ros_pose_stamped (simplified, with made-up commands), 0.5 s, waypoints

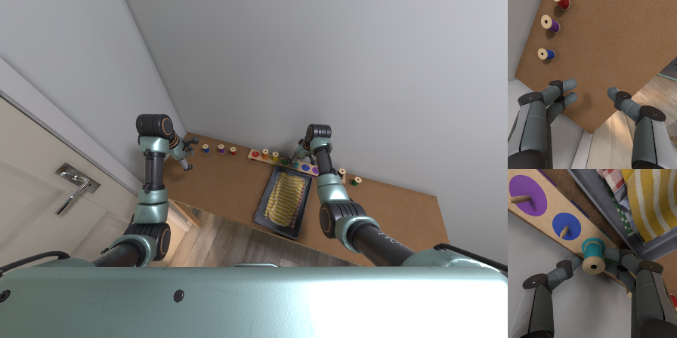R 630 -216 55, 20 10 -97, -46 89 0, 35, tips 0 -27 146, 12 26 146, -12 25 146. L 544 263 173, 22 -6 -97, -95 -25 -20, 44, tips 0 31 146, 12 -30 146, -12 -30 147. Base. Head 0 56. Camera 125 0 732, 56 0 -83, 0 -100 0
right_pose: {position: {x: 0.6297, y: -0.2155, z: 0.0553}, orientation: {x: -0.235, y: 0.965, z: 0.025, w: 0.111}}
right_gripper: {position: 0.0350}
right_thumb: {thumb_x: 0.0000, thumb_y: -0.0267, thumb_z: 0.1458}
right_index: {index_x: 0.0115, index_y: 0.0261, index_z: 0.1461}
right_middle: {middle_x: -0.0115, middle_y: 0.0247, middle_z: 0.1464}
left_pose: {position: {x: 0.5442, y: 0.2632, z: 0.1726}, orientation: {x: -0.784, y: 0.610, z: -0.107, w: 0.042}}
left_gripper: {position: 0.0441}
left_thumb: {thumb_x: 0.0000, thumb_y: 0.0310, thumb_z: 0.1456}
left_index: {index_x: 0.0115, index_y: -0.0302, index_z: 0.1463}
left_middle: {middle_x: -0.0115, middle_y: -0.0301, middle_z: 0.1469}
base: {forward: 0.0000, left: 0.0000, turn_left: 0.000}
head: {pan: -0.001, tilt: 0.979}

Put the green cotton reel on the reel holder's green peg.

right_pose: {position: {x: 0.6298, y: -0.2157, z: 0.0710}, orientation: {x: -0.235, y: 0.965, z: 0.024, w: 0.111}}
right_gripper: {position: 0.0380}
right_thumb: {thumb_x: 0.0000, thumb_y: -0.0284, thumb_z: 0.1457}
right_index: {index_x: 0.0115, index_y: 0.0263, index_z: 0.1461}
right_middle: {middle_x: -0.0115, middle_y: 0.0261, middle_z: 0.1463}
left_pose: {position: {x: 0.5441, y: 0.2632, z: 0.1727}, orientation: {x: -0.784, y: 0.610, z: -0.107, w: 0.043}}
left_thumb: {thumb_x: 0.0000, thumb_y: 0.0315, thumb_z: 0.1456}
left_index: {index_x: 0.0115, index_y: -0.0305, index_z: 0.1463}
left_middle: {middle_x: -0.0115, middle_y: -0.0303, middle_z: 0.1468}
base: {forward: -0.0001, left: -0.0002, turn_left: 0.000}
